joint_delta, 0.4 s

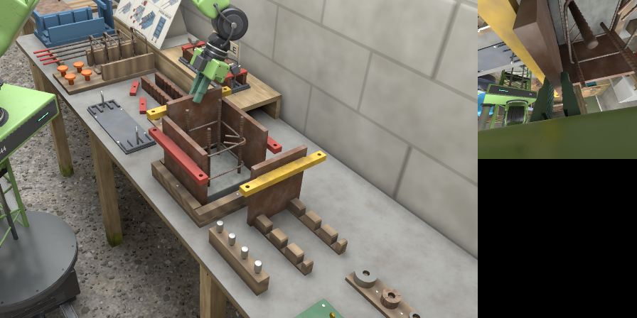R joints -17 33 104 -18 68 -26, 721 131 239, -29 -39 -87, 80 -59 0, 14. Torso joints 623. Base. Camera 1168 -974 950, -21 77 -61, 95 30 5

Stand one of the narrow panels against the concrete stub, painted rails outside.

R501519512500471505486 B500500500
